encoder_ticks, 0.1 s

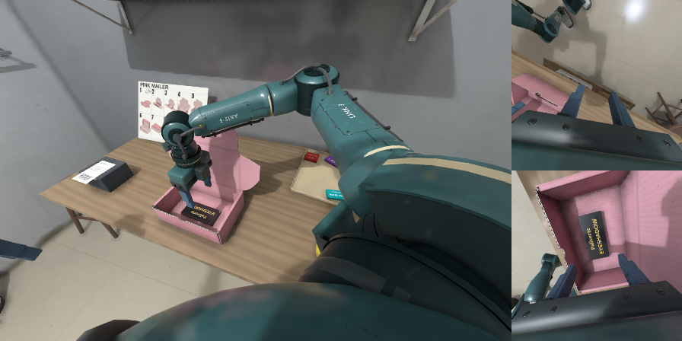R joints 102 36 -108 102 -83 77 35, 458 -143 126, 1 0 -100, 47 -88 1, 75. L joints 80 47 -71 92 95 -91 -3, 498 204 169, -2 -26 -97, 73 65 -19, 46. Torso joints 373. Base. Head -40 41. Camera 94 -54 509, 57 -48 -66, -64 -77 0
3208,2461,821,3210,1101,2928,2450,75,2956,2585,1235,3093,3130,1008,2011,46,373,0,0,2048,1592,2518

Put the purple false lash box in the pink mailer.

3231,2566,812,3369,1076,2934,2509,77,2957,2585,1235,3093,3129,1008,2011,46,373,0,0,2048,1592,2518
